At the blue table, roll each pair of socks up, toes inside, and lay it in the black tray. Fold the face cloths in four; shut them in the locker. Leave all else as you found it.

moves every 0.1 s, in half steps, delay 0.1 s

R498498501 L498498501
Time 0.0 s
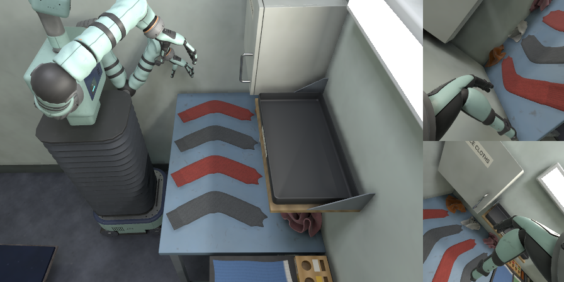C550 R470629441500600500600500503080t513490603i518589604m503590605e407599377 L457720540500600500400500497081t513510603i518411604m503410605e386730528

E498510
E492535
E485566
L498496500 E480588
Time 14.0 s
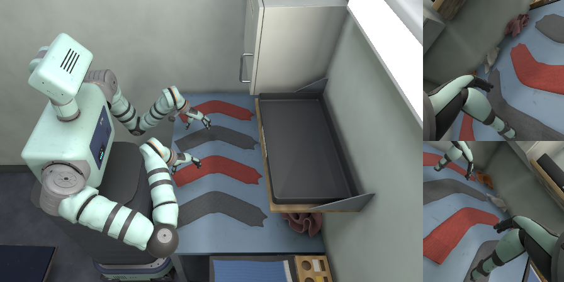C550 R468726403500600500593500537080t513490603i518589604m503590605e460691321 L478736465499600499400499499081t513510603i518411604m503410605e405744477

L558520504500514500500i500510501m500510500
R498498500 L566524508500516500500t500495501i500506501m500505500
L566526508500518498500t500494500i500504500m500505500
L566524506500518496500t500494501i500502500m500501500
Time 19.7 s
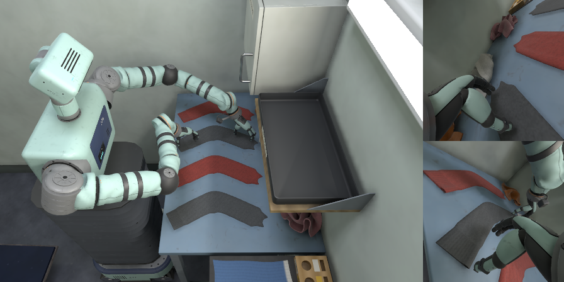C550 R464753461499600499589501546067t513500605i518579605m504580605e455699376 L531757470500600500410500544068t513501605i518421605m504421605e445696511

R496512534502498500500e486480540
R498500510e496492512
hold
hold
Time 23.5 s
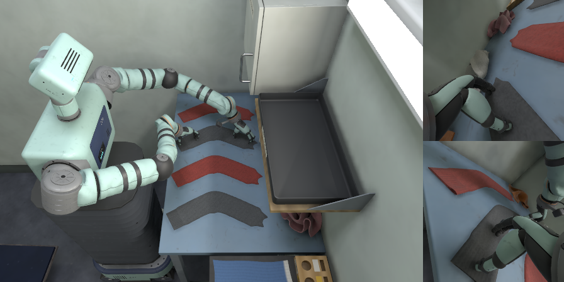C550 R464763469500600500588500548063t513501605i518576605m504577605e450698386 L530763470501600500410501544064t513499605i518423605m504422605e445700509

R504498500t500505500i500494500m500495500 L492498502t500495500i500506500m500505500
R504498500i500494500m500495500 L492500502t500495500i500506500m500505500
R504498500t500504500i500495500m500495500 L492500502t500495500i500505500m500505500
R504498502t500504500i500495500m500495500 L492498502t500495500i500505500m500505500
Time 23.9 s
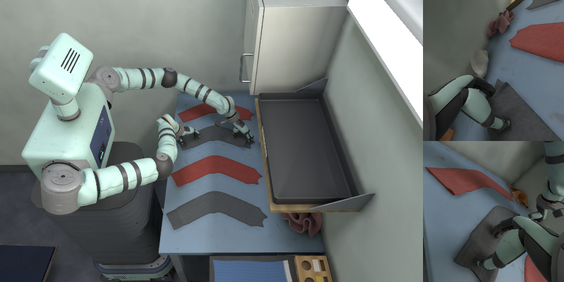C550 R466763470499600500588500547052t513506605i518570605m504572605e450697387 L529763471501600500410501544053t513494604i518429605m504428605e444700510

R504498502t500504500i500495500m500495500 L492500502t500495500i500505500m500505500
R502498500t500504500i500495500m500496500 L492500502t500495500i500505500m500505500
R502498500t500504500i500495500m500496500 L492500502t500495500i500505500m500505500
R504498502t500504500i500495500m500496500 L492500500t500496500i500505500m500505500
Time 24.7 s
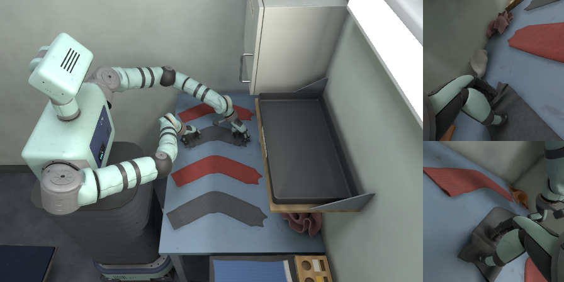C550 R468763471499600500588500548033t513514605i517559605m504561605e449697388 L527763472500600500410500544033t513485604i518440605m504439605e442699513

R504498500t500505500i500496500m500496500 L492500502t500496500i500505500m500504500
Rt500505500i500495500m500495500 L492500502t500496500i500505500m500504500
Rt500505500i500495500m500495500 L492500502t500496500i500505500m500504500
Rt500505500i500495500m500495500 L492500502t500496500i500505500m500504500
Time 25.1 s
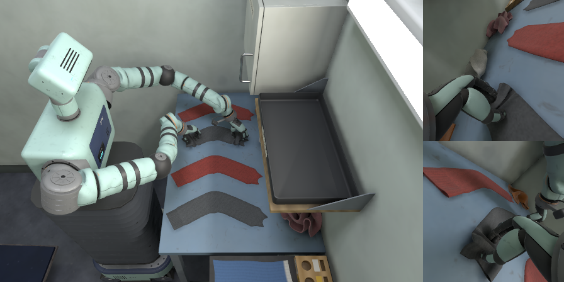C550 R469763472499600500588500548024t513519605i517555605m504557605e448698388 L525763472500600500410501544022t513480604i518446605m504444605e441699513

Rt500505500i500495500m500495500 Lt500496500i500505500m500504500
Rt500506500i500495500m500495500 Lt500497500i500505500m500504500
Rt500506500i500494500m500495500 Lt500496500i500505500m500504500
Rt500506500i500494500m500495500 L498500498t500496500i500506500m500504500
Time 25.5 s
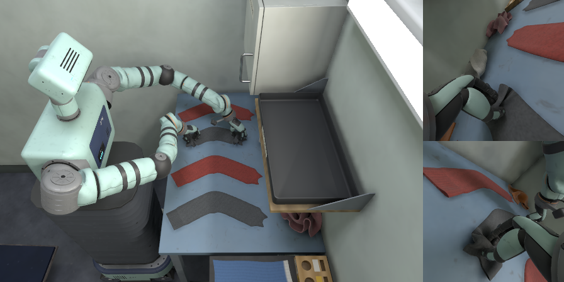C550 R469763472499600500588500548014t513523605i518550606m504551605e448698388 L525763473500600500410501544013t513476604i518451605m504449605e440699514

Rt500507500i500493500m500495500 Lt500496500i500506500m500504500
Rt500508499i500492498m500495499 Lt500495500i500506499m500504500
Rt500508499i500492498m500494500 Lt500494500i500507498m500505500
Ri500492498 Lm500505500
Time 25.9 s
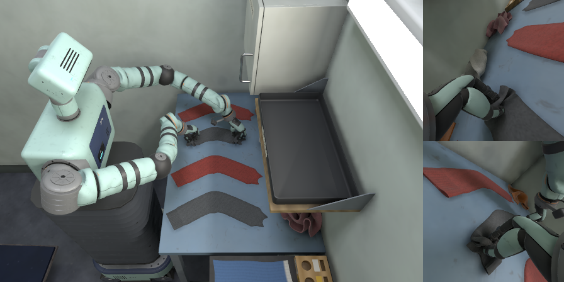C550 R469763472499600500588500547004t513528605i518546606m504546606e448698388 L525763473500600500410500544007t513474605i518456606m504453605e441699514

Rt500503499i500497499m500494500 Lt500498499m500505500
Rt500507498i499495498m500498498 Li499502499m500505500
Rt502522492i498486494m500493496 Lm500506499
Rt504535483i497478489m501490493 Lt501485496i499508497m500503498
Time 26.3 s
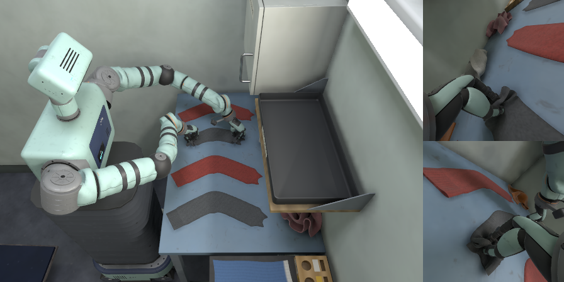C550 R469763472500600500588500547003t513528606i518544606m503542606e448698388 L525763473500600500410500544004t513474605i518458605m504458606e441699514

Rt505541477i496473485m501487492 Lt503471489i498517492m500506495
Lt505461480i497525486m501509493
Lt505461479i496525485m501510493
Li496526485
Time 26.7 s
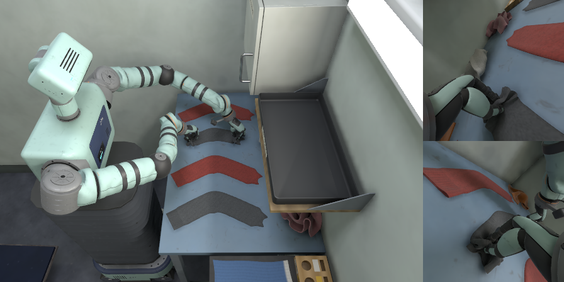C550 R469763472499600500588500548000t512530605i518543606m503542605e448698388 L525763473500600500410500544000t513472605i518458605m503460604e441699514

Rm501487493 Lm502510494
Lt505462478i496526484
Rm501486492 Lt505461478m501511494
Ri496474485
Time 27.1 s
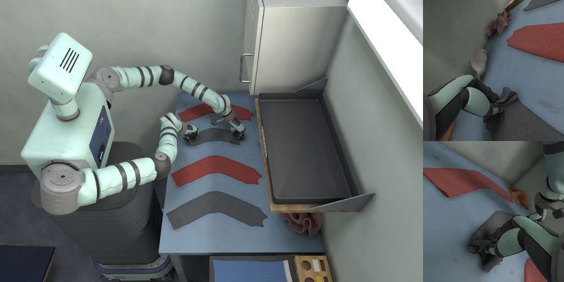C550 R469763472499600500588500548000t512530605i518542606m503542606e448698388 L525763473500600500410500544000t513471605i518459605m503460604e441699514

hold
R498494496 L498494498
R498486494 L498486496
R498478494 L500478494
R498474494 L498474494
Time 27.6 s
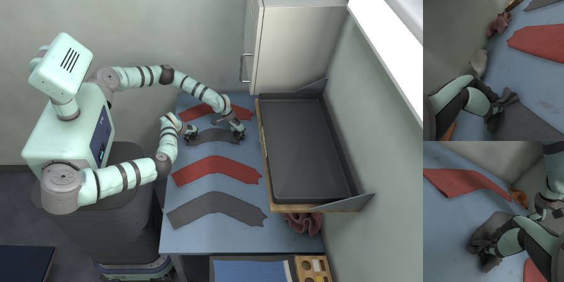C550 R469762471499600500588500548000t512530605i518542606m503542605e449698387 L525762473500600500410500544000t513471605i518459605m503461604e440699514

R496474494e510482500 L498472494500502500500
R496476494e512476502 L498474494
R498472490e514478494 L498470488
R500466482e520480484 L500464480
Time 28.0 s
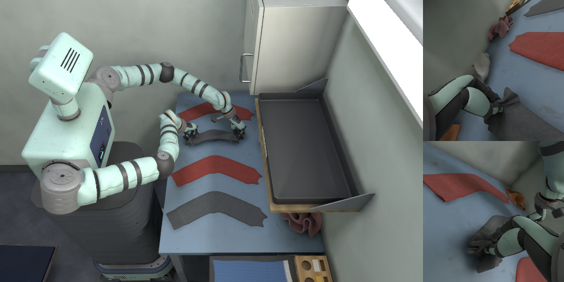C550 R469757471500600500588500547000t512530605i518542606m503542605e451694386 L525757472500600500411500545000t513471605i518459605m503461604e441696516

R502460474e524472480 L500460474
R500460472e526462482 L498460470
R500460474e522460484 L498458470
R500460476498500500500 L498460472
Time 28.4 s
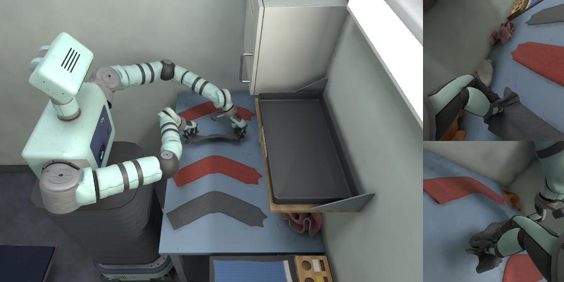C550 R469749466500600501588500547000t512530605i518542606m503542605e457688382 L525749467500600500411500545000t513471605i518459605m503461604e443693515

R500468466 L498468464
R498486448 L496486448
R498496438 L498494438
R498498434 L496496434
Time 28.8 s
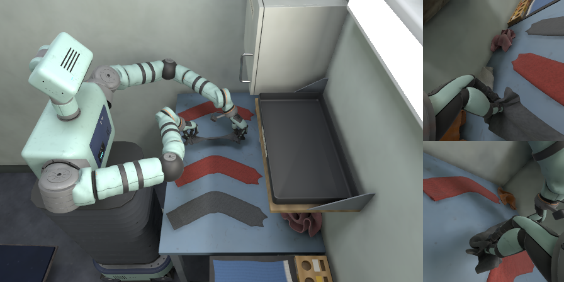C550 R469743458500600500588500548000t512530605i518542606m503542605e461683374 L525744459500600500411500545000t513471605i518459605m503461604e446691513

R498498436 L496496436
R498498438e512508442 L496496438500500500500
R498498438 L496498438
R498498438t507540477 L496498436
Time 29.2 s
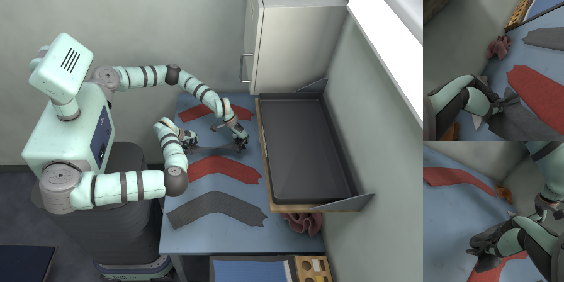C550 R470744444500600500588500548000t511530605i518542606m503542605e465684361 L525744445500600500411500545000t513471605i518459605m503461604e450693506

R496498436 L496496436
R496498436 L496496438
R498498438 L496496438
R498498438 L496498436
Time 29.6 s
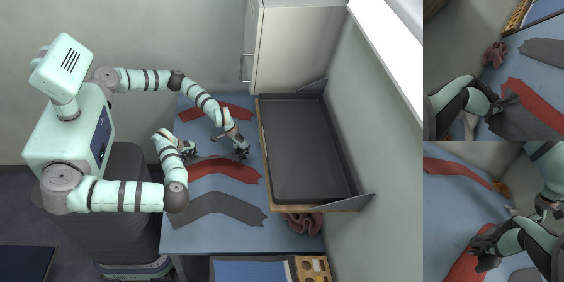C550 R469744431500600500588500548000t511530605i518542606m503542605e467684348 L525744431500600500411500545000t513471605i518459605m503461604e455695497

R498498438e498490440 L496496436
R498498436e496488440 L496496438
R498498438e492490438 L496496438
R498498438e488492438 L496496438
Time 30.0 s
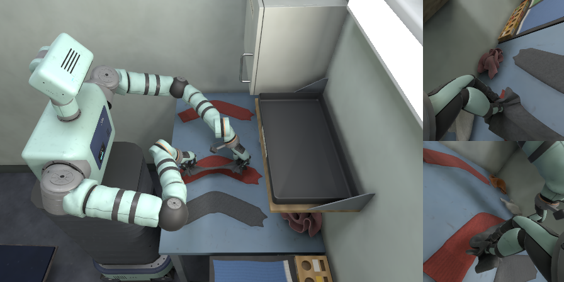C550 R469744417500600500588500548000t511530605i518542606m503542605e466682335 L524744417499600500411499545000t513471605i518459605m503461604e459696487

R496498438e484490438 L496498440
R496498438 L496496438
R498496440 L496496438
R498498440 L494496438
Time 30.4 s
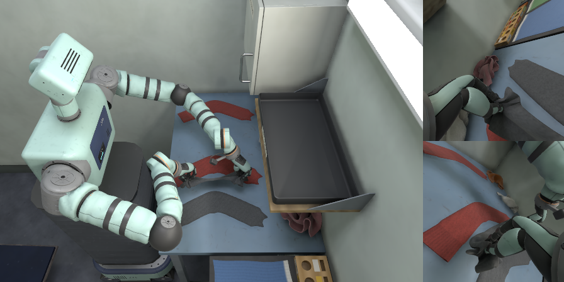C550 R469744403500600500588500548000t511530605i518542606m503542605e463680321 L524744403499600500411499545000t513471605i518459605m503461604e461696475

R498498440 L496496440
R498498438 L496498440
R496498456 L496496456
R498498482 L496496482
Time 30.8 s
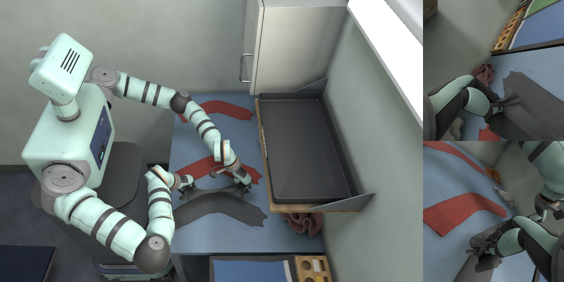C550 R469744389500600500588500548000t511530605i518542606m503542605e456678307 L524744389499600500411499545000t513471605i518459605m503461604e462695462

R498498500
hold
hold
hold
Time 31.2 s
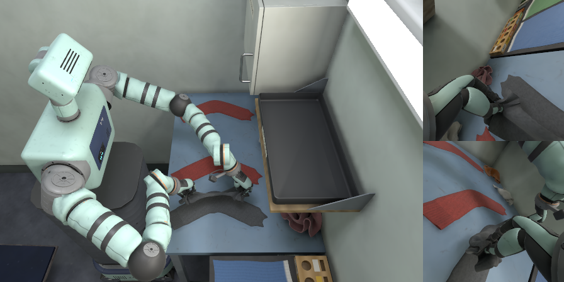C550 R469744387500600500588500548000t511530605i518542606m503542605e455677304 L524744387500600500411500545000t513471605i518459605m503461604e462695460

hold
R496498502 L498496502
R498498504 L498496504
hold
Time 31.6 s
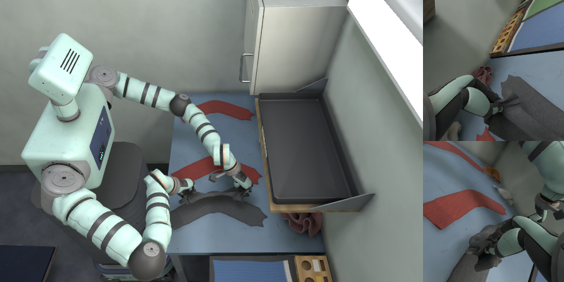C550 R469744387500600500588500547000t511530605i518542606m503542605e455677305 L524744387500600500411500545000t513471605i518459605m503461604e462695460

hold
hold
hold
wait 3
R498500502 L498500502
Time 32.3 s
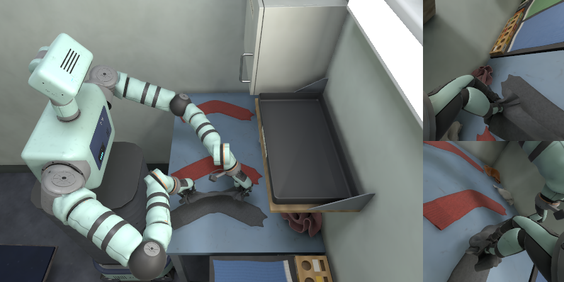C550 R469744387500600500588500547000t511530605i518542606m503542605e455677305 L524744387500600500411500545000t513471605i518459605m503461604e462695460

R496512498e498506498 L498512498
R496526492e494516494 L498526492
R498534490500500498500e492522494 L498534490
R500534490 L498534490500498498500
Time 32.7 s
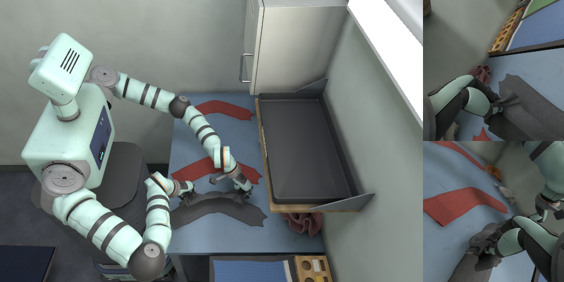C550 R469748386500600500588500547000t511530605i518542606m503542605e454679304 L524748386500600500411500545000t513471605i518459605m503461604e462697459

R498526488 L498524490
R498518486 L496518486
R498514486 L498514486
R498516484 L498514486
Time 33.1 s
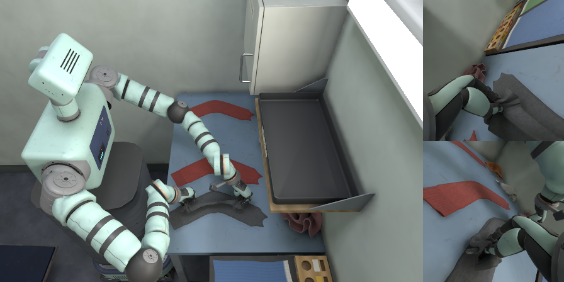C550 R469754383500600500588500548000t511530605i518542606m503542605e452683302 L524755383500600500410500544000t513471605i518459605m503461604e460699454

R498516484 L498514484
R500516484 L498516484
R500516484 L498516486
R498514486 L498514488
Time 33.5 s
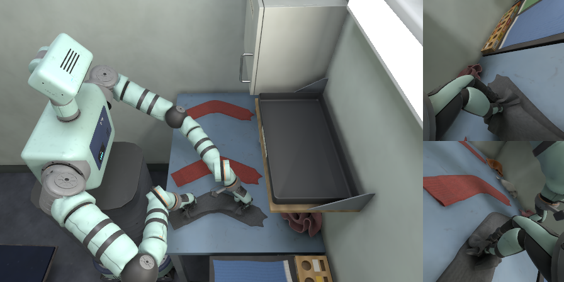C550 R470759379500600500588500548000t511530605i518542606m503542605e449685299 L524759379500600500410500544000t513471605i518459605m503461604e459700448

R498512494 L498510492
R498510500 L498508498
R498508502 L498508502
R498506502 L496506504
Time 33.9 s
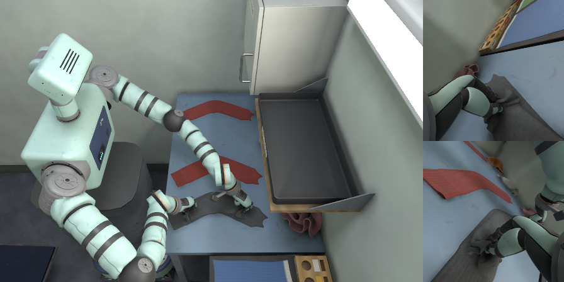C550 R470762377500600500588500548000t511530605i518542606m503542605e448686298 L524762377500600500410500544000t513471605i518459605m503461604e457700444

L496502502
hold
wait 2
Rt506535482i497479489m501491495 Lt504466482i497521488m501506495
Rt502511495i499501499m500509500 Lt501490496i499500499m500488501
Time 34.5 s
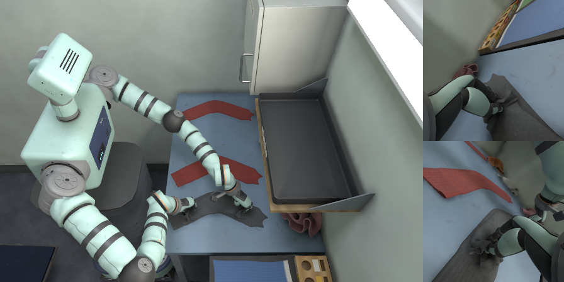C550 R469762377500600500588500548000t511530605i518542606m503542605e448687298 L524763377500600500410500544000t513470605i518459605m503461604e457700443

R496500500t501480501i500530502m500527502 L500500502t500520501i500472502m499470502
R494500498t501468499i500533500m500531500 L502498500t500531500i500463500m499467502
R492498498t502463498i499531498m500528499 L504498500t500536499i499463498m499471500e502488486
R492500498t501469495i499527494m500525496 L504500500t500530496i499471495m499474497e502486484
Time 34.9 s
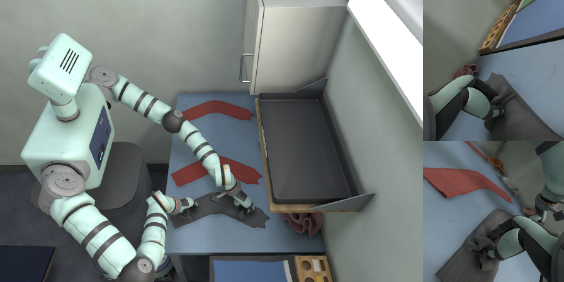C550 R469762377500600500588500548029t512519606i518561608m503562607e447687298 L524762377500600500410500544029t513481606i518440607m504438606e457700442

R494500498t501479495i499519494m500519496 L506500500t500521495i499482494m499480496e500490482
R494498498t503487496i500508498m500514496 L504498500t501513496i500497499m500485496e498492482
R492496500t501500500i501497502m500505499 L502496500t500502499i501507502m500496499e498490482
R490496500t499511503i501486503m500495502 L502496500t500487503i500513504m501507502e496490480
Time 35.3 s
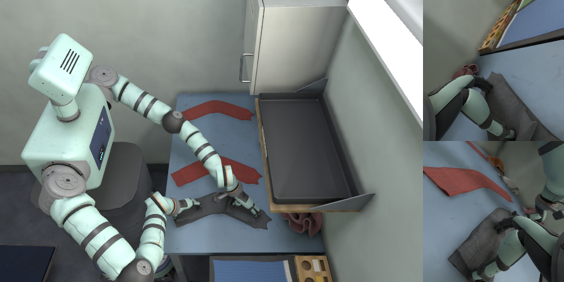C550 R468763376500600500588500547080t514488601i517588602m503587603e446687297 L526763376500600500410500544081t513511602i517412602m503413603e457697439

R490496498t498521505i500483503m500489503 L502496500t500477505i500515503m500513503e496492478
R492496498t499526504i500481501m500487503 L502496500t501472503i500516501m500514502e494494478
R494498498t500522501i499486500m500489501 L502496500t501479501e492494474
R494498498t500511499i500493499m500494500 L502498500t500490500i500505500m500505500e490494468
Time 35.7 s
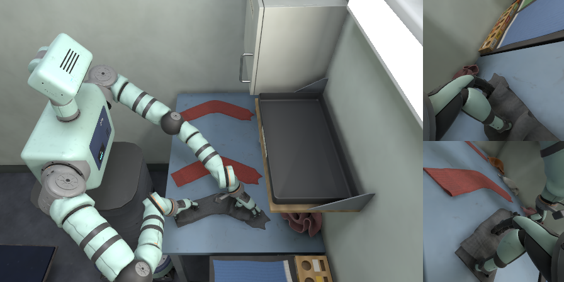C550 R466762375500600500588500548058t513504605i518571606m503580605e446687296 L527763376500600500410500544058t513495606i517428606m503422605e456695436

R492498498t500502499m500495500 L504500498t500496499i500502500m500504500e480494454
R492498498t500502499i500495500m500492500 L502500500500500500500t500499499i500502499m500504500e474494448
R492498498t500500499 Li500503499m500505500e480496462
R492498498i500496500m500494500 L496498504i500503499m500506500
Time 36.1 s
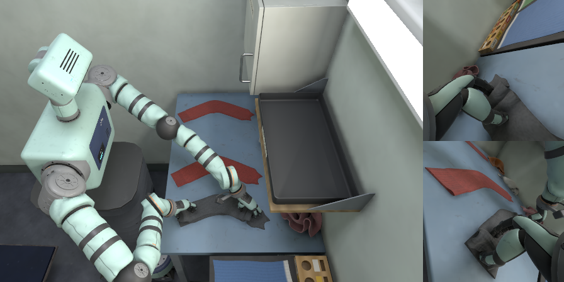C550 R465762375500600500588500547039t513515605i517563605m503572605e445688296 L529763375500600500410500544043t513487605i517434606m503429605e452694427

Ri500497500m500495500
hold
hold
Lt499499499
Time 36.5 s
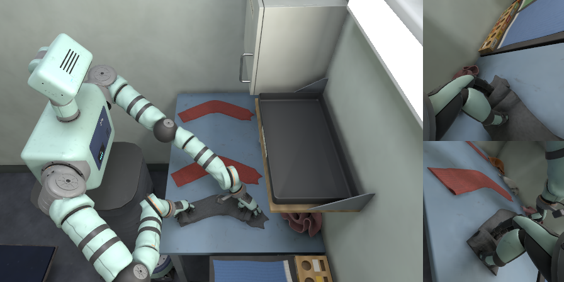C550 R464762374500600500588500547033t513516604i517559605m503565605e444688295 L529763375500600500410500544039t514487605i517437605m503435605e451693425

hold
Rm500499500
R496498500t499496501i500503501m500502500
R494498500t499487502i500515502m500511501
R494498500t500479501i500524501m500519501
R494498498t500481499i500524499m500519500
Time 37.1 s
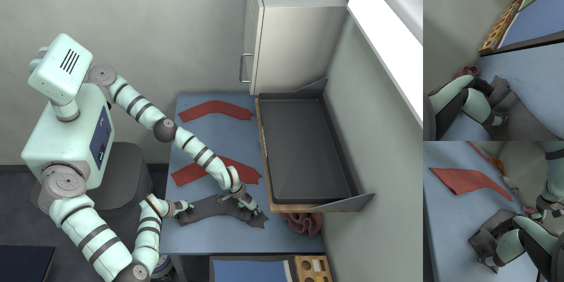C550 R463762374500600500588500548046t512509606i517566607m503570606e444688295 L529763375500600500410500544039t513487604i517437605m503435605e451693425

R492498498i501519496m500516498
R492498500i501512496m500511498
R494498500i500505498
R494498498i500501500m500501500
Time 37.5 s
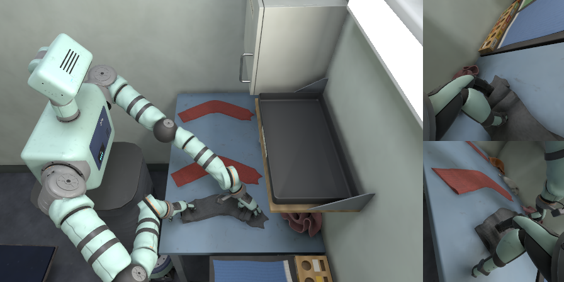C550 R462762373500600500588500548080t513494604i518587605m503589605e443688294 L529763375500600500410500544038t513487604i517437605m503435605e451693425

R492498498i500499500m500497501
R492498498m500496501
R494498498
R494498498m500497500e502492500
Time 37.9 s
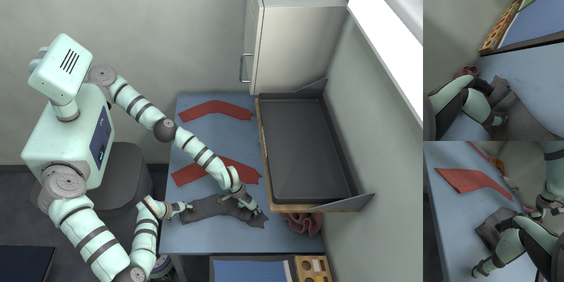C550 R461763373500600500588500548080t513493604i518586605m503588605e442688293 L529763375500600500410500544038t513487604i517437605m503435605e451693425

R494498500e502492500 Le498502498
R492498500500498502500
R492498498m500498500 Lt500500501
R494496498500500500500
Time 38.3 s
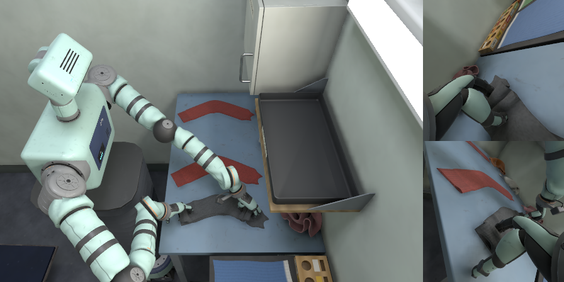C550 R460763372500600500588500548080t513493604i518586605m503587605e442687293 L529763375500600500410500544038t513487604i517437605m503435605e451693424

R494498500
R496498502 Lm500501500
hold
hold
R498486502t500506500i500495500m500495500 L498484502e524500536
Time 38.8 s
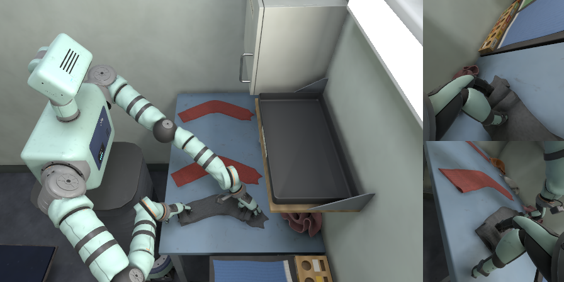C550 R459763372500600500588500548080t513493604i518586605m503586605e442687293 L529763375500600500410500544038t513486605i517437605m503435605e451693424

R498476502t500511500i500489500m500490500 L496474504t500501500i500499501m500500501e542498568
R500472502t500513500i500487500m500488500 L492472508t500502500i500497501m500498501
R498470502t500511501i500494501m500496500 L490472508i500496500m500497500
R496470502t500502500i500498500m500499500 L492468504
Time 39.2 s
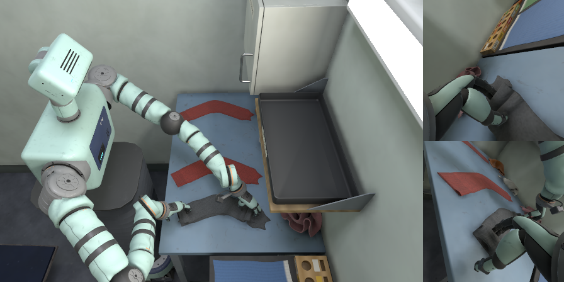C550 R459759372500600500588500548061t513502604i518576605m503577605e442685292 L529759375500600500410500544039t513487605i517436605m503435606e457692435

R500472500t500503500i500498500m500499500 L492470506500502500500
R510474492500508500500t501515499i500489500m500494500 L486476530500506500500
R518474486500514500500t500501500i500499500m500498500 L478480558500510500500
R522474484500516500500t500497500i500501500m500498500 L474482572500512502500
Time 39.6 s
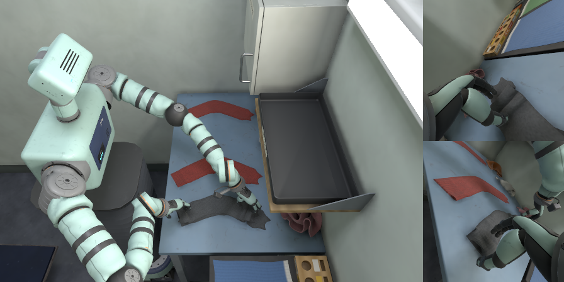C550 R460753370500600500589500546050t513509604i518571605m503574605e442681291 L527754378501600501411500546043t513488605i517433605m503433605e462690445

R522474484500518500500 L474484572500512502500
R520474482498518500500 L472484570500510502500
R520474480498518500500 L474484568500510502500
R520474480500516500500 L474484568500512502500
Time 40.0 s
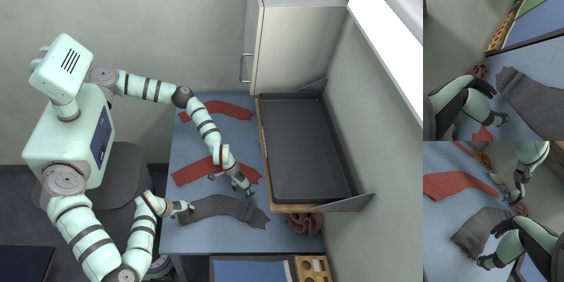C550 R465748367499600500594500534052t513507605i518572605m503572605e441676289 L522750393501600501415501553043t513488605i517433605m503433605e465689467

R522474480500516498500 L474484570500512502500
R522474482500518498500e500476498 L476484570500510502500
R522476482500518500500 L476486570500510502500e486480568
R522476482498516500500 L476484570500512502500
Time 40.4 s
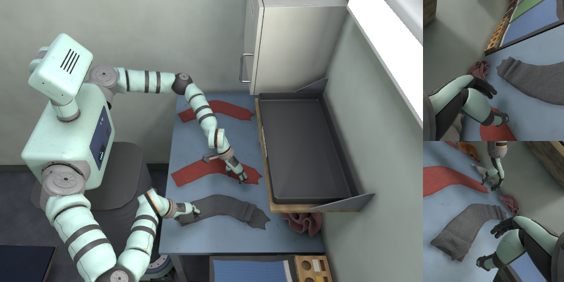C550 R471743362500600501598500521052t513507604i518572605m503572605e440671287 L517747408501600500420501560043t513488605i517433605m503433605e463686485

R522474482498516500500 L474482568500512502500
R520474480500518500500 L474484568500510502500
R518476482500516500500 L478486564500510502500
R512484490500510500500 L486490540
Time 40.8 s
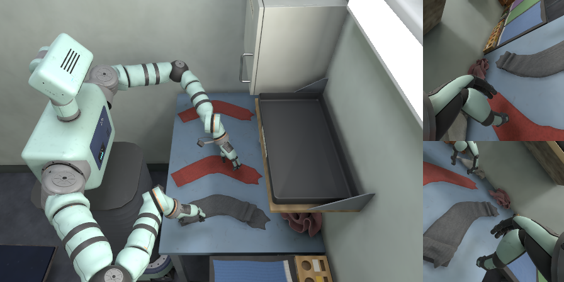C550 R476738357499600501600501508052t513507604i518572605m503572605e439666287 L511744423501600500425500566043t513488605i517433605m503433605e458682500

hold
hold
hold
L498498500500502500500
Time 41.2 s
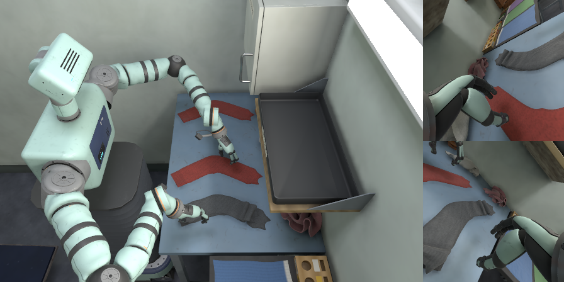C550 R478736356499600501600501504053t513507604i518572605m503572605e438665287 L510743428500600500427500568043t513488605i517433605m503433605e455680504

hold
R498494502498500498500 L498494502
Re502502500 Le504502502
R498496500500500500500e502506498 Le508508504
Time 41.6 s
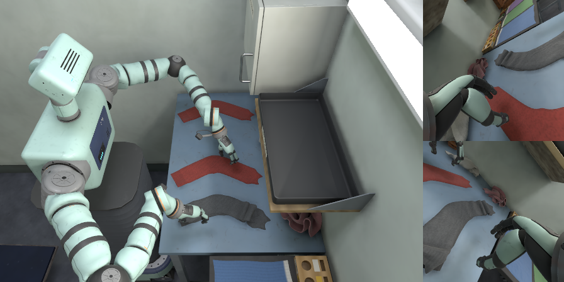C550 R478736356500600500600500504053t513507604i518572605m503572605e439665287 L510743428500600500427500569043t513488605i517433605m503433605e455680504

Re502512496 Le508514506
Re502512496 Le508514508
R498496500e502510496 L498496500e508512506
R496500502e502510498 Le506510502
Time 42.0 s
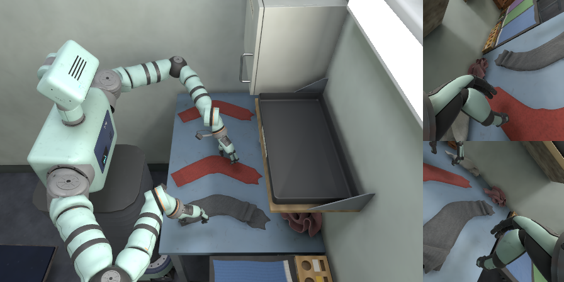C550 R478736356500600500600500504053t513507604i518572605m503572605e439667286 L510743427500600500427500569043t513488605i517433605m503433605e457682506

hold
R498496500
L496500500
hold
